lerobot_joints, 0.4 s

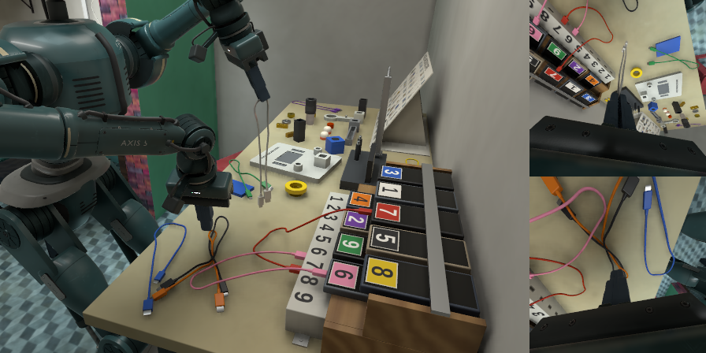R joints 100 45 -111 108 103 -64 137, 425 -139 75, -5 25 -97, -98 -18 0, 0. L joints 122 5 -100 81 -80 98 -69, 489 11 302, 32 26 -91, -64 77 0, 3. Torso joints 348. Base. Camera 735 -716 503, -28 85 -45, 95 32 1
{"right_j1.pos": 99.7, "right_j2.pos": 45.0, "right_j3.pos": -111.0, "right_j4.pos": 108.1, "right_j5.pos": 102.8, "right_j6.pos": -63.5, "right_j7.pos": 137.2, "right_grip.pos": 0, "left_j1.pos": 122.1, "left_j2.pos": 5.2, "left_j3.pos": -100.0, "left_j4.pos": 80.7, "left_j5.pos": -80.4, "left_j6.pos": 98.2, "left_j7.pos": -69.3, "left_grip.pos": 2, "t1.pos": 348.0, "forward.pos": 0.0, "left.pos": 0.0, "turn_left.pos": 0.0}

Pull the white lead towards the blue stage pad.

{"right_j1.pos": 99.7, "right_j2.pos": 45.0, "right_j3.pos": -111.0, "right_j4.pos": 108.1, "right_j5.pos": 102.8, "right_j6.pos": -63.5, "right_j7.pos": 137.1, "right_grip.pos": 0, "left_j1.pos": 122.0, "left_j2.pos": 4.9, "left_j3.pos": -100.2, "left_j4.pos": 80.1, "left_j5.pos": -80.3, "left_j6.pos": 98.4, "left_j7.pos": -68.7, "left_grip.pos": 0, "t1.pos": 348.0, "forward.pos": 0.1, "left.pos": 0.0, "turn_left.pos": 0.0}
